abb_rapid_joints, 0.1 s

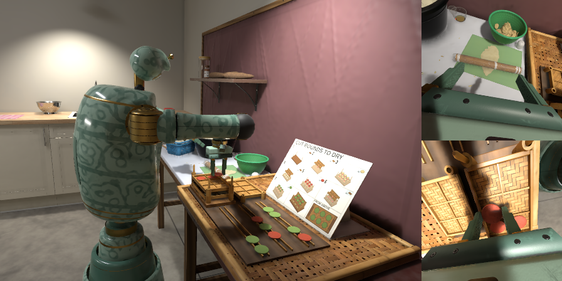R joints 99 8 -100 96 -121 97 148, 429 20 149, -1 -2 -100, -100 0 1, 42. L joints 39 98 -52 136 39 -51 -90, 461 403 203, 77 4 -64, 5 -100 -1, 110. Torso joints 288. Base. Camera -45 -1102 563, 35 91 -21, 93 -35 3
T_ROB_R: MoveAbsJ [98.8,8.4,-100.1,95.9,-120.5,97.1,148.1], vmax, fine, tool0;
T_ROB_R: g_MoveTo 41.8;
T_ROB_L: MoveAbsJ [38.9,97.8,-52.1,135.7,38.9,-50.5,-90.3], vmax, fine, tool0;
T_ROB_L: g_MoveTo 110.0;
Set_torso [288.4];
Set_base [0.0,0.0,0.0];

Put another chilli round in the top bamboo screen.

T_ROB_R: MoveAbsJ [96.2,7.8,-101.2,95.0,-122.4,94.9,149.2], vmax, fine, tool0;
T_ROB_R: g_MoveTo 41.5;
T_ROB_L: MoveAbsJ [38.9,97.9,-52.2,135.7,38.8,-50.4,-90.2], vmax, fine, tool0;
Set_base [0.1,-0.2,0.0];
